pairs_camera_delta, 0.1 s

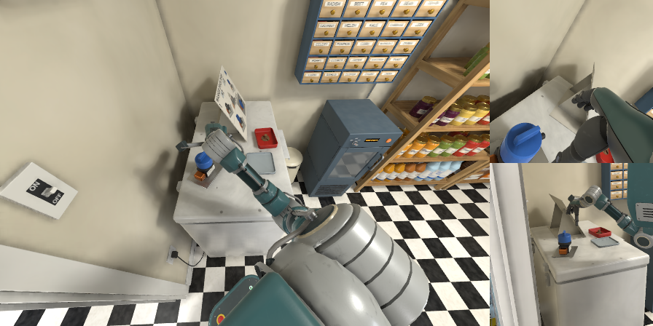R -134 -82 659, -17 32 93, -15 -94 29, 96, tips 15 -12 123, 21 105 124, 4 106 125, -13 107 122, -28 104 102. Base. Head -40 50. Camera 651, 0 -64 -77

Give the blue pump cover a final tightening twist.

position x=+3 y=-2 z=-2 rotation rx=+0.7 ry=-2.4 rz=-2.9 grip=-1 thumb thumb_x=+0 thumb_y=+1 thumb_z=+1 index index_x=+0 index_y=+0 index_z=+0 middle middle_x=+0 middle_y=+0 middle_z=+0 little little_x=+0 little_y=+0 little_z=+0 | base forward=+0 left=+0 turn_left=+0.0
